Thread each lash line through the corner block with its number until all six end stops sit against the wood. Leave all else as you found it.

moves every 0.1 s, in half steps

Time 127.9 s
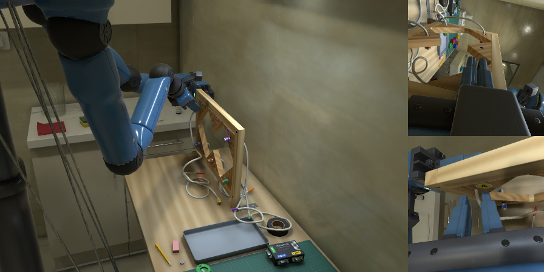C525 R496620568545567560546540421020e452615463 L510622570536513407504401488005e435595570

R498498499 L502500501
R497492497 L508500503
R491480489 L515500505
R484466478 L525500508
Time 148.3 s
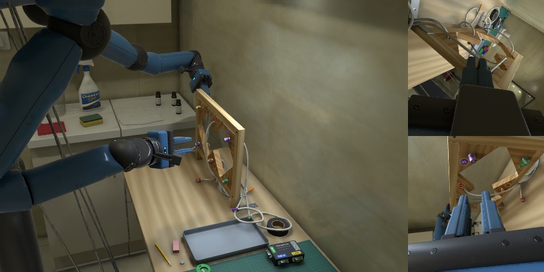C525 R493617486562524574506593465019e396595390 L505626598530552420546419464005e438580584

L425516606504462514500
L423518603507456511500
L421518604509446509500
L418516606512436508500
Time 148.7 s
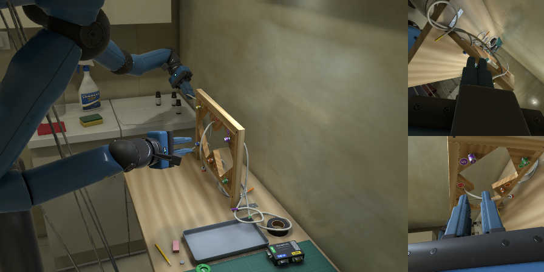C525 R493617486562524575506593465019e396595390 L488630621550559437563425480005e422587588

L415514602515424505500
L411512601518416502500
L408510600520408498500
L407506595521406494500
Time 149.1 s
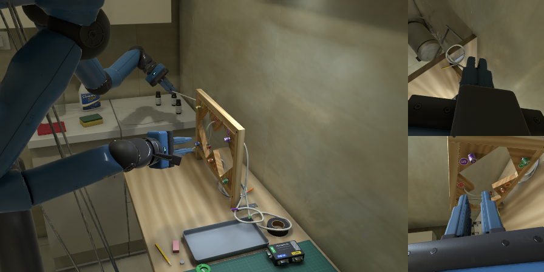C525 R493617486562524575506593465019e396595390 L468633643574566485567427513005e404604576

L413504583521412494500
L427502568518426496500
L448502548514446496500
L468502532509464497500
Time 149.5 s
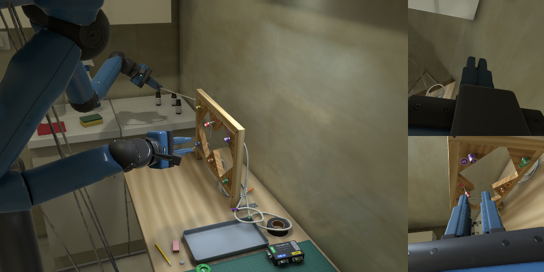C525 R493617486562524575506593465019e396595390 L452633658571562535551422536005e396613561

L481502519505480497500
L491500509503490499500
hold
hold
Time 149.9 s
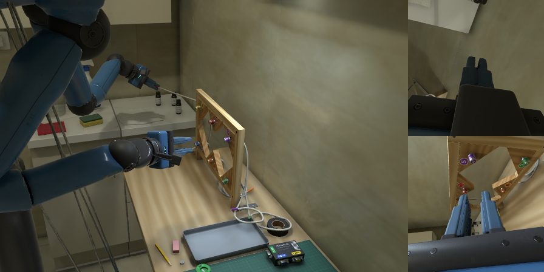C525 R493617486562524574506593465019e396595390 L449634660567560543546420539005e396615558

hold
hold
hold
hold
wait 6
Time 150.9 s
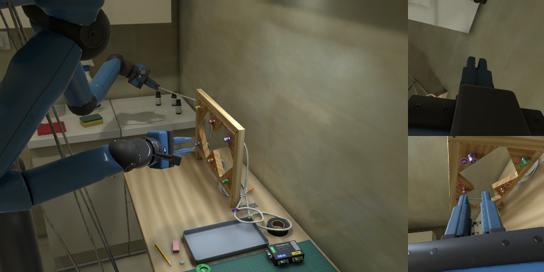C525 R493617486562524574506593465019e396595390 L450634660568560543546420539005e396615558

R500500500500500500537 L510508489497502501500
L526520473495502503500
L551534449490504505500
R500500500 L570546429485508508500
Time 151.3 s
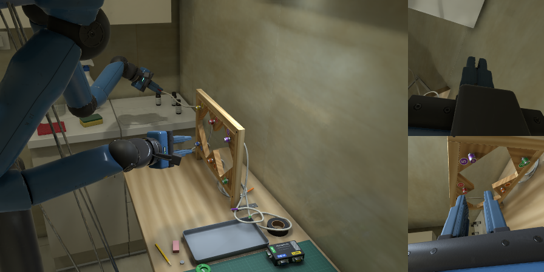C525 R493617486562524574506593465033e395595391 L455638655567563539548423542005e397616555

L584556412482510509500
L590558406480510510500
L591560404480508510500
L589560405482508511500
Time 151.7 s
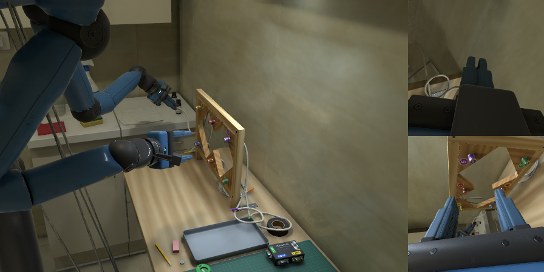C525 R493617486562524574506593465056e396595390 L475651635564573525557433549005e402617549

L589560405482508511500
L586556406482508509500
L577550414487508508500
L564542429489506509520
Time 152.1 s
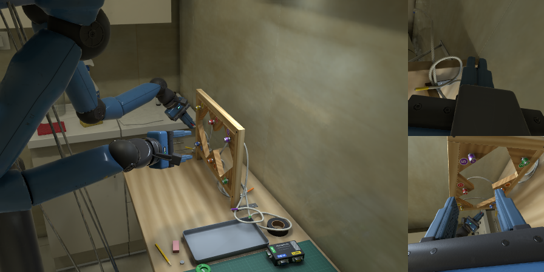C525 R493617486562524574506593465056e396595390 L494663615559580512564444553005e408617546

L542526455492502506500
L520512477
L505504491498502499500
hold
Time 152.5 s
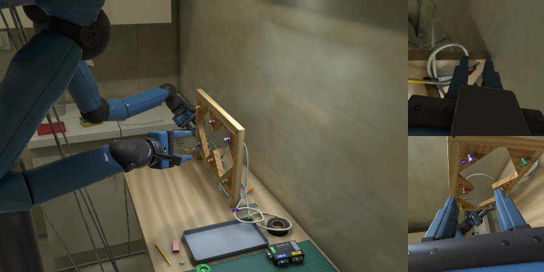C525 R493617486562524574506593465056e396595390 L500667608557582508566448554025e410616546

L499498502500500500500
L500498500500500500531
L498492499
L492484499
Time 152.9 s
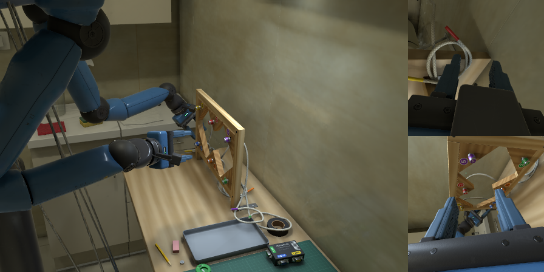C525 R493617486562524574506593465056e396595390 L500666608557582508566448554054e410616546

L482466498
L472448495
L463428490502508494500
L456412481503520486500
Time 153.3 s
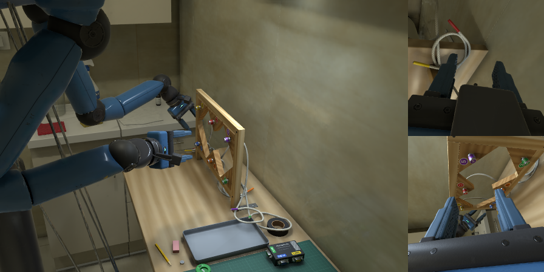C525 R493617486562524574506593465056e396595390 L494655607559581507567447552056e406618543

L454402468503538472500
L453398457508552458500
L452396448511562447500
L453396444513568441500
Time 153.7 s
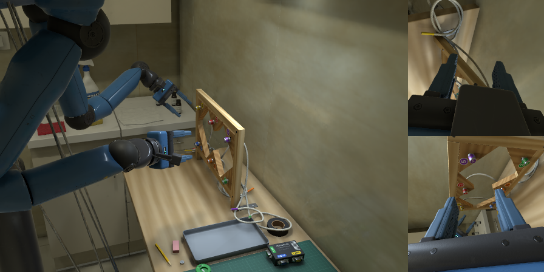C525 R493617486562524575506593465056e396595390 L483633598578561487562425524056e398619539

L456402443515570437500
L458406444516568434500
L460414449515562435500
L463424454515554442500
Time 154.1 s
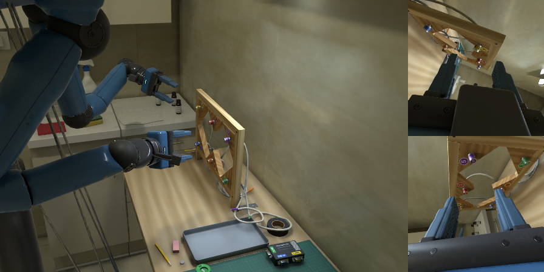C525 R493617486562524575506593465056e396595390 L474613585583525451524403491056e397619542

L472446465510540457500
L484468480504526474500
L492486491502512488500
L499494497
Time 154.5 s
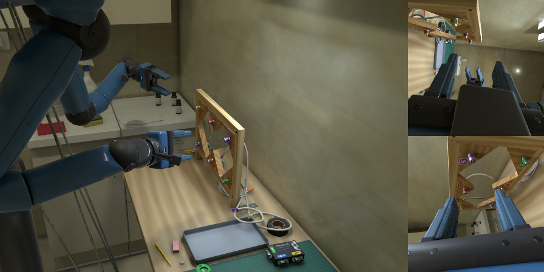C525 R493617486562524574506593465056e396595390 L470605580576511436500402483056e398618546

hold
hold
hold
hold
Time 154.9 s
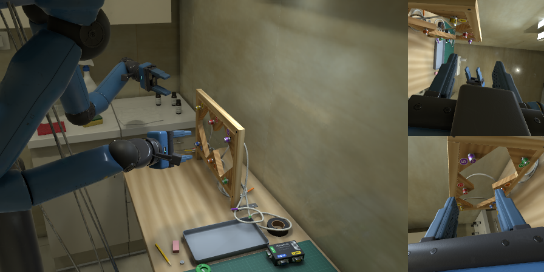C525 R493617486562524574506593465056e396595390 L470605580576511435499402483056e398618546

hold
hold
hold
hold
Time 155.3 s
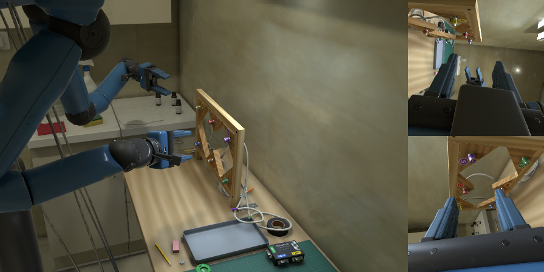C525 R493617486562524574506593465056e396595390 L470605580576511435499402483056e398618546

done
